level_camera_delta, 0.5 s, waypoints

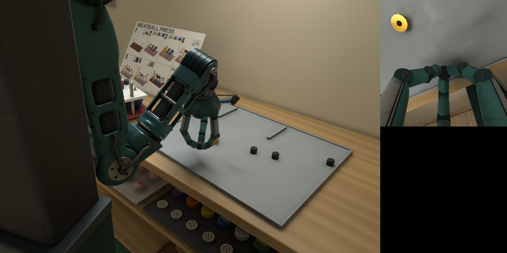R 42 406 676, 0 100 0, -23 0 -97, 13, tips 0 -13 151, 13 8 151, -13 8 151. Base. Camera 468, 2 47 88, 100 -3 0

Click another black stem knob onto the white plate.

R401430659500458501504t500524485i470483476m531483476 B500500500
